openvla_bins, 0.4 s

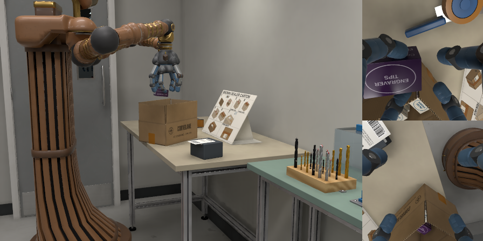R -71 -158 1852, 0 99 16, -71 -11 69, 132, tips 0 -76 179, 75 0 179, 0 76 179, -75 0 179. L -85 -196 2459, 9 98 19, 45 -21 87, 65, tips 0 40 176, 45 5 177, -5 -44 177, -36 0 174. Base. Camera 467, 0 -99 -16

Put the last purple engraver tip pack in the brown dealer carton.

128 128 128 128 128 128 173 128 128 128 128 128 128 128 128 128 128 128 128 122 119 50 122 204 129 65 128 128 128 128 128 128 128 128 128 128 128 128 128 128 128
